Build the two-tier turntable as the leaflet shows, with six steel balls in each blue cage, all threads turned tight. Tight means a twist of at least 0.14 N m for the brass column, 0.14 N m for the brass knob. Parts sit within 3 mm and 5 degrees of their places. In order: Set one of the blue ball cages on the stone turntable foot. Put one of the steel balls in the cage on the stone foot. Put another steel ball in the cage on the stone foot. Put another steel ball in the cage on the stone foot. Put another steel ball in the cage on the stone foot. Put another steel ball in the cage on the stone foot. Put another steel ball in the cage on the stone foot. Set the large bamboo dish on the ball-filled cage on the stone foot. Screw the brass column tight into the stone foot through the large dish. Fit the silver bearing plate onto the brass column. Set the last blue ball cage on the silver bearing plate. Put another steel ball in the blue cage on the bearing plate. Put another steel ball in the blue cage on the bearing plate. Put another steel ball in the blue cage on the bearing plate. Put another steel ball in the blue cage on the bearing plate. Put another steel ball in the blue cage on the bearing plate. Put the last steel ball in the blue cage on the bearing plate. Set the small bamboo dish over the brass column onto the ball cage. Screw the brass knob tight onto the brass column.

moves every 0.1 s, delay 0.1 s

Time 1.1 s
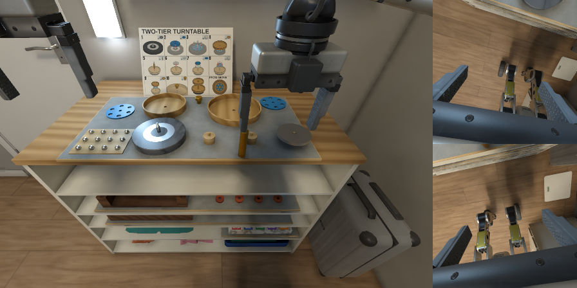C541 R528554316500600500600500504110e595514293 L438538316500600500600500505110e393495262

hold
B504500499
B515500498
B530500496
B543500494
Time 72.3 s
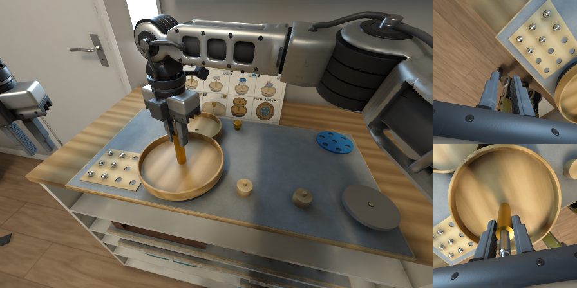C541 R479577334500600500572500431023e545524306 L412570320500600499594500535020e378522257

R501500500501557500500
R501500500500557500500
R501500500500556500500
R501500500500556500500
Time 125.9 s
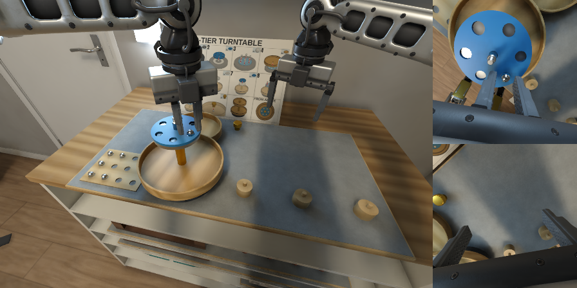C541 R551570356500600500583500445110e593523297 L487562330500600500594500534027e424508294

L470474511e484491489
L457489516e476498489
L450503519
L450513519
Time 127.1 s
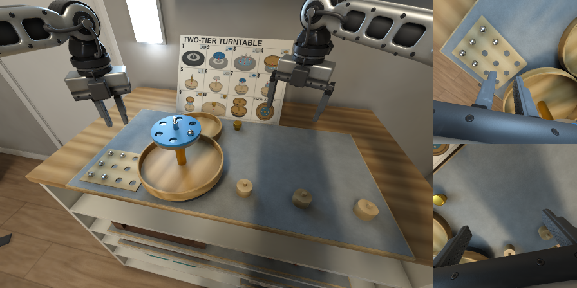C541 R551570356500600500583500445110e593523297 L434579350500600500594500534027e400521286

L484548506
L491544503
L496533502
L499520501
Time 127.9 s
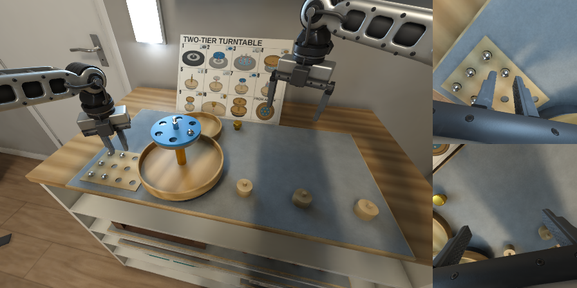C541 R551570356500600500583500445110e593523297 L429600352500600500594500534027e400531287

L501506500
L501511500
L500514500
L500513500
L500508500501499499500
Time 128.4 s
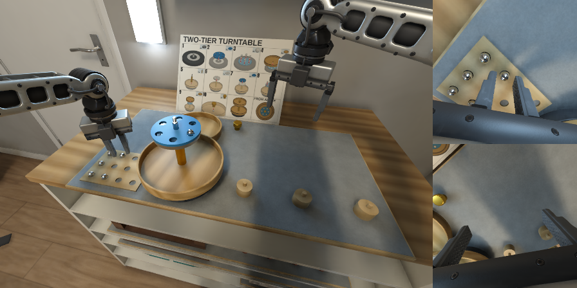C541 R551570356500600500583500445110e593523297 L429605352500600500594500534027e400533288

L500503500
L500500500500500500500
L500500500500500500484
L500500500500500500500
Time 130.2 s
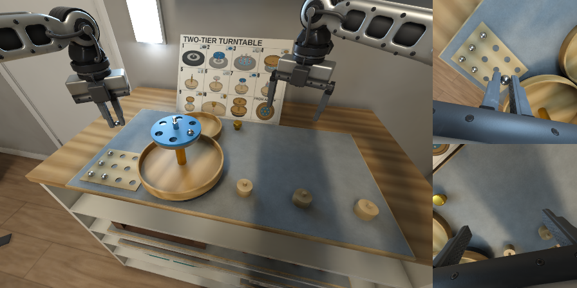C541 R551570356500600500583500445110e593523297 L443569349500600500594500534015e404517288

L546472491e523481508
L549477490
L551482489
L552486489
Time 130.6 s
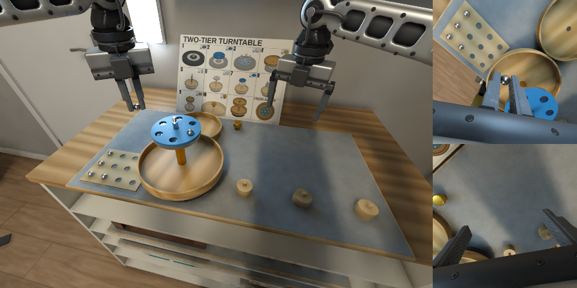C541 R551570356500600500583500445110e593523297 L460559345500600500594500534015e415510291

L553491489
L552498490
L541513492
L528527494
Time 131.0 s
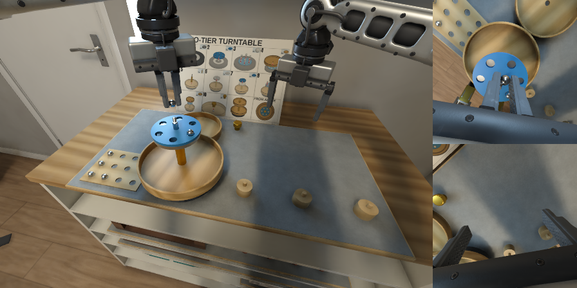C541 R551570356500600500583500445110e593523297 L482557341500600500594500534015e428509296

L513528497e506508505
L504520499
L500509500
hold
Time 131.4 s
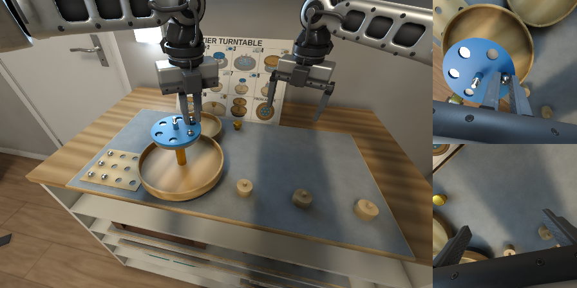C541 R551570356500600500583500445110e593523297 L488567339500600500594500534015e429512297

hold
hold
L500500500500500500512
hold
hold
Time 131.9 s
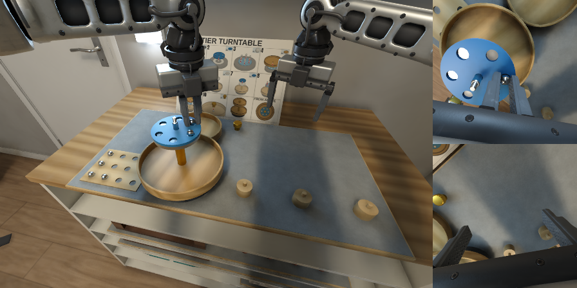C541 R551570356500600500583500445110e593523297 L488567339500600500594500534027e429512297

hold
L500497500
L500491500
L497481500
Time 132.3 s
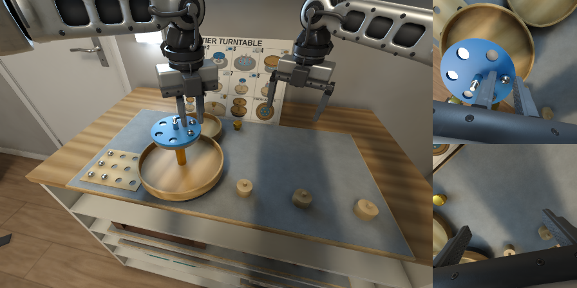C541 R551570356500600500583500445110e593523297 L488565339500600500594500534027e429511297

L493469499
L481466498
L466473495
L454486494
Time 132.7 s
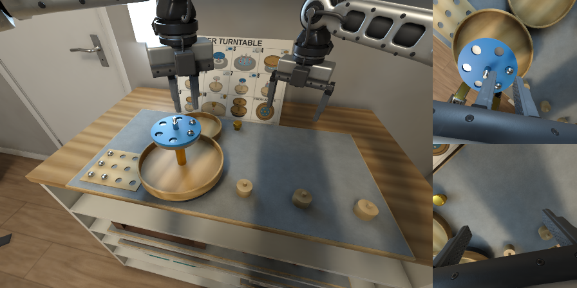C541 R551570356500600500583500445110e593523297 L482554339500600500594500534027e423506293

L449497493
L449505493e461504481
L449511493e462507480
L450515493e464510480
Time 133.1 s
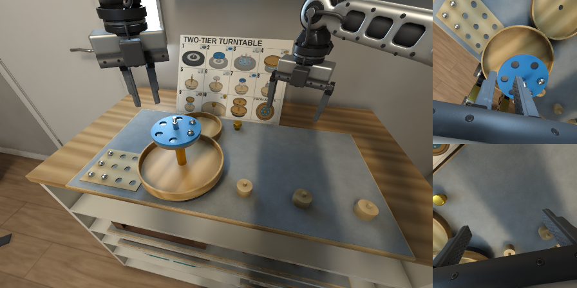C541 R551570356500600500583500445110e593523297 L461553336500600500594500534027e406508285

L451519494
L454525494
L458530494
L463535495
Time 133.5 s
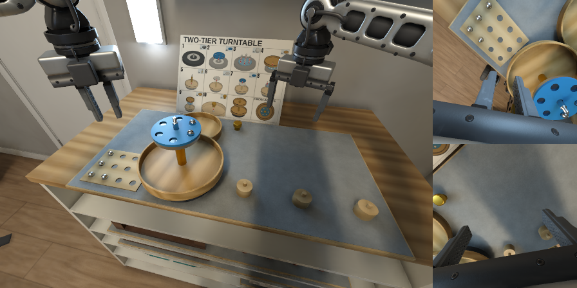C541 R551570356500600500583500445110e593523297 L440563333500600500594500534027e393515277

L468540496
L475545497
L481548497e490517492
L487548498e495514497
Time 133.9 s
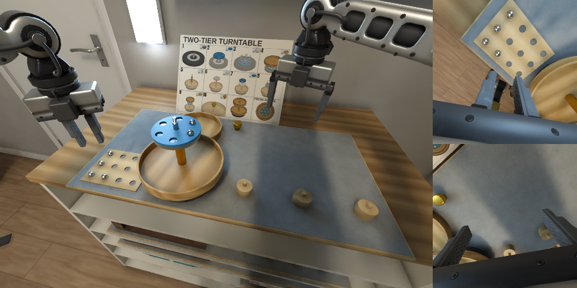C541 R551570356500600500583500445110e593523297 L427580332500600500594500534027e386524272

L493545499
L497537500
L499525500
L500513500
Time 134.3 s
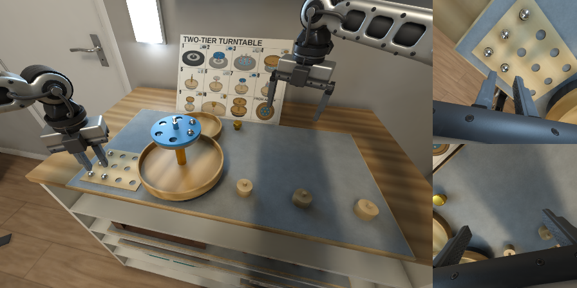C541 R551570356500600500583500445110e593523297 L424598331500600500594500534027e386529272

hold
hold
hold
hold
L500506500
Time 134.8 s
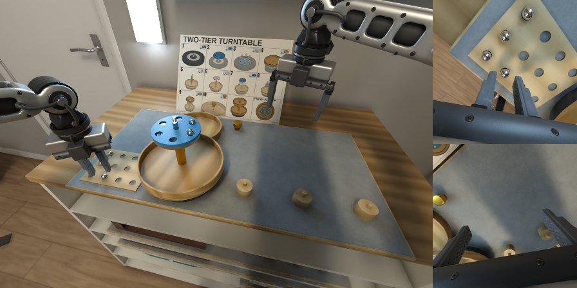C541 R551570356500600500583500445110e593523297 L425600331500600500594500534027e386529272

L500512500
L500515500
L500513500
L500508500
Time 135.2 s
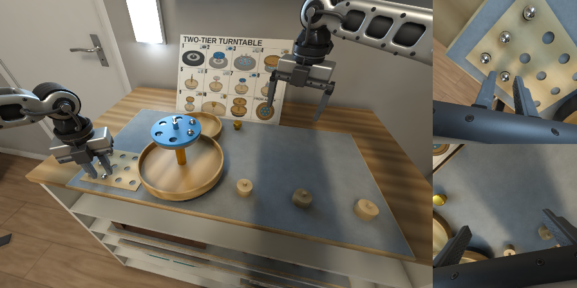C541 R551570356500600500583500445110e593523297 L425605331500600500594500534027e386531273

hold
hold
L500500500500500500484
hold
hold
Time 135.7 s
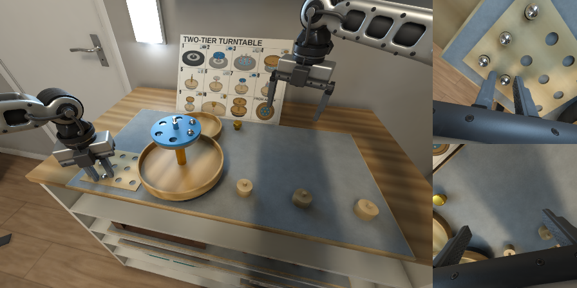C541 R551570356500600500583500445110e593523297 L425606331500600500594500534015e386532273

hold
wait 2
L500494500
L501487500
L501475500
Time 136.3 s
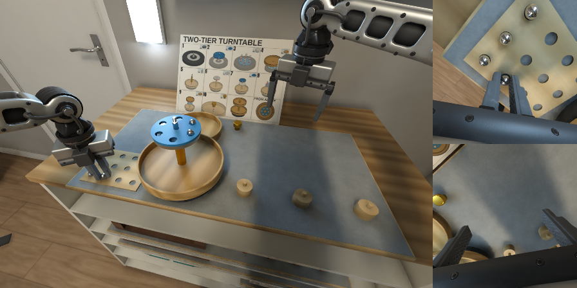C541 R551570356500600500583500445110e593523297 L425603331500600500594500534015e386531273

L502465500
L505456499
L510453498e502480498
L516453498e506478502
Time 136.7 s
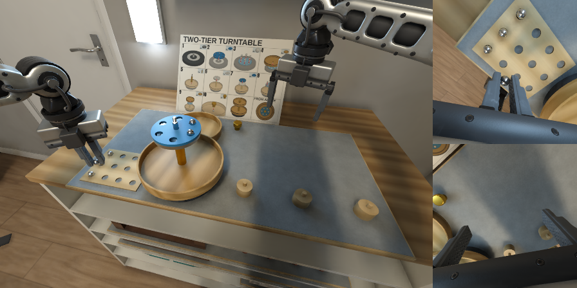C541 R551570356500600500583500445110e593523297 L427586331500600500594500534015e386525272

L523456498
L530461497
L536467496
L542475495
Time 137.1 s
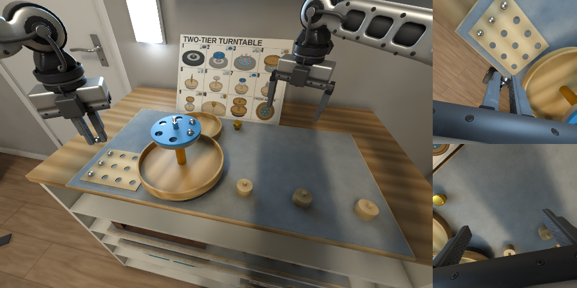C541 R551570356500600500583500445110e593523297 L441568329500600500594500534015e391517276

L546481495
L549487495e526485519
L549490495e529486519
L550492494e530488518
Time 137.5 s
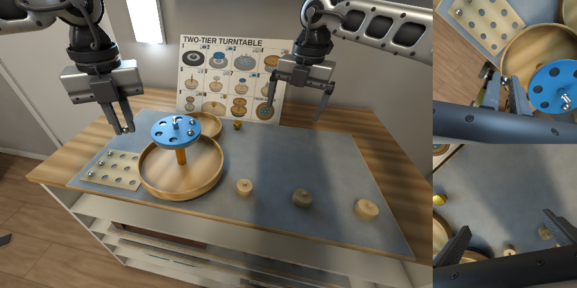C541 R551570356500600500583500445110e593523297 L459563327499600500594501534015e402511284

L549495494
L542503495
L532510496
L517513498
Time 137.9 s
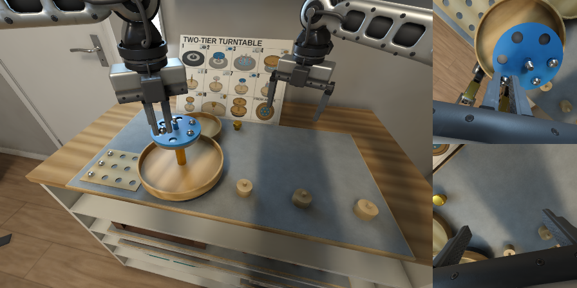C541 R551570356500600500583500445110e593523297 L477563325500600500594501534015e414509290

L506512500
L500508500
L499503500
hold
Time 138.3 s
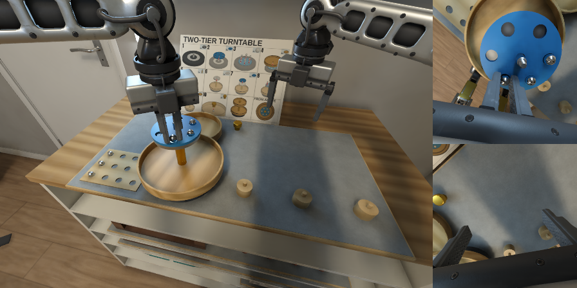C541 R551570356500600500583500445110e593523297 L479567325500600500594500534015e415510291

hold
L500500500500500500512
hold
hold
hold
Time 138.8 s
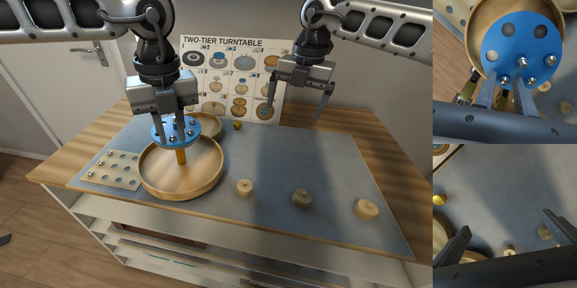C541 R551570356500600500583500445110e593523297 L479567325500600500594500534027e415510291

L500497500
L500491500
L495484502
L485477505
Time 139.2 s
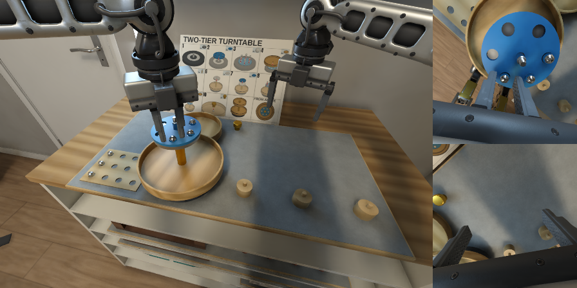C541 R551570356500600500583500445110e593523297 L478563325500600500594500534027e414509291

L472481508
L460494511e477500486
L453507514
L452514515
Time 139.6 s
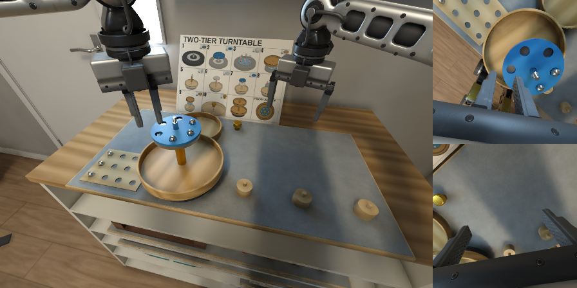C541 R551570356500600500583500445110e593523297 L463559330500600500594500534027e405509286

L453518514
L454520514
L454522514
L455524513
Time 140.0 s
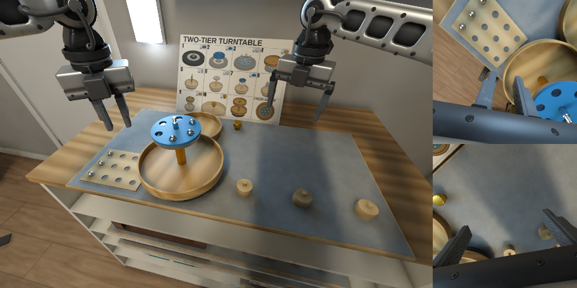C541 R551570356500600500583500445110e593523297 L443568336500600500594500534027e396516281

L457527512e486512490
L459529512
L462532512
L466537510
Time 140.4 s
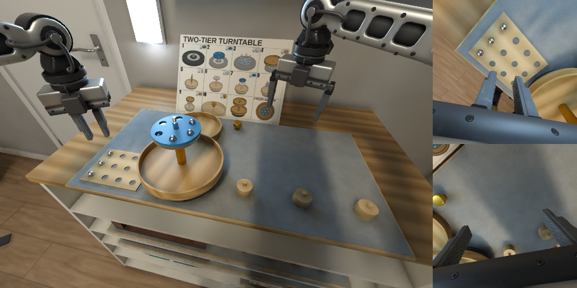C541 R551570356500600500583500445110e593523297 L423582341500600500594500534027e391522277

L473539508
L483540506
L491534503
L497524501
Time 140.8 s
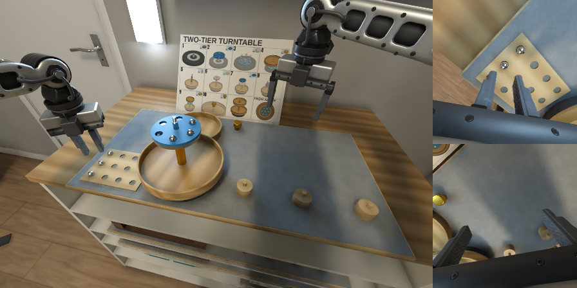C541 R551570356500600500583500445110e593523297 L417597343500600500594500534027e390530278

L499513500
hold
hold
hold
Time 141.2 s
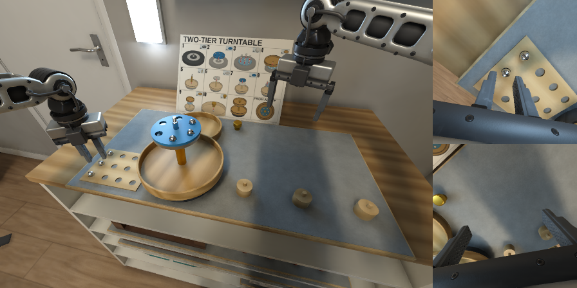C541 R551570356500600500583500445110e593523297 L417600343500600500594500534027e390531278

hold
L501505501500499500500
L501511502
L501515501
L500513500
L500508500
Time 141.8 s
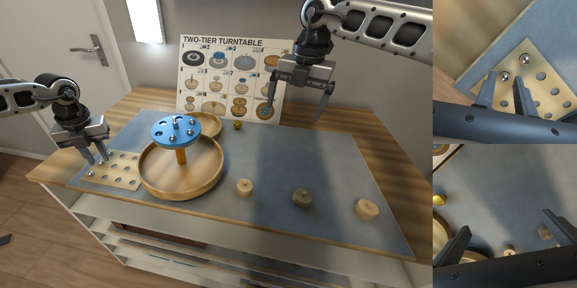C541 R551570356500600500583500445110e593523297 L417605344500600500594500535027e390533279

hold
hold
L500500500500500500484
hold
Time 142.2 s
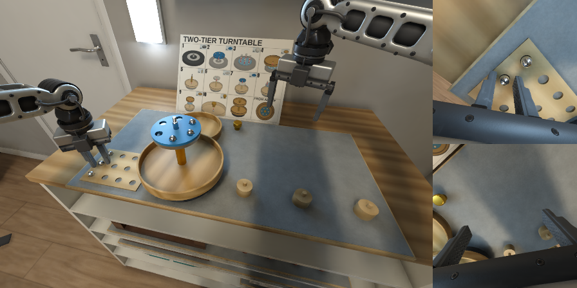C541 R551570356500600500583500445110e593523297 L417606344500600500594500535025e390533279

hold
hold
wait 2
L500494500
L501486500
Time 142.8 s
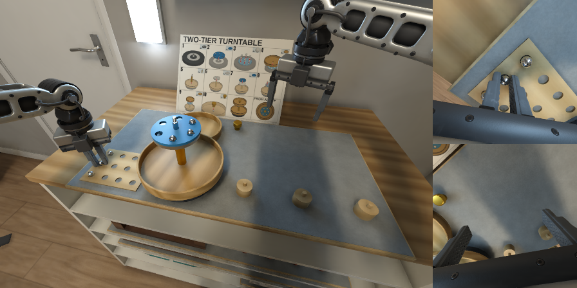C541 R551570356500600500583500445110e593523297 L417605344500600500594500535015e390533279

L504474500e500487499
L508466500e501483499
L517460500e504483502
L526459501e508483505
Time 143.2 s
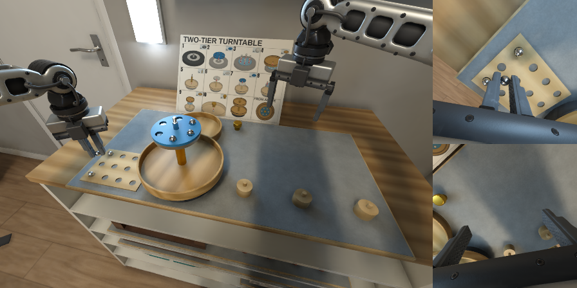C541 R551570356500600500583500445110e593523297 L421592344500600500594500535015e391527279

L533461501e512482508
L537465501
L541470500
L543473501
